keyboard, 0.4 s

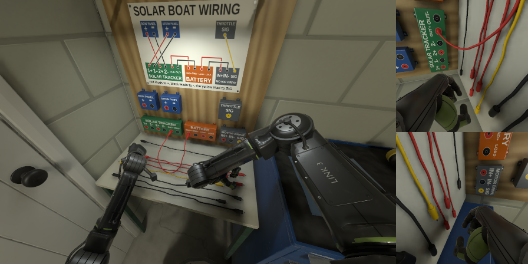R 168 523 309, 75 62 -21, 26 1 96, 11, tips 18 29 106, 18 65 108, 7 43 74, -10 40 66, -21 40 59. L -334 525 434, -75 63 20, -27 -1 -96, 10, tips 18 -29 106, 18 -65 107, 7 -43 73, -10 -41 65, -21 -39 59. Base. Head -2 39. Camera 584, 0 63 78, 100 0 0

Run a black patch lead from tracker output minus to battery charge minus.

R> a7 f2 w85 q1 L> a12 f2 w82 e1 middle 0 0 1
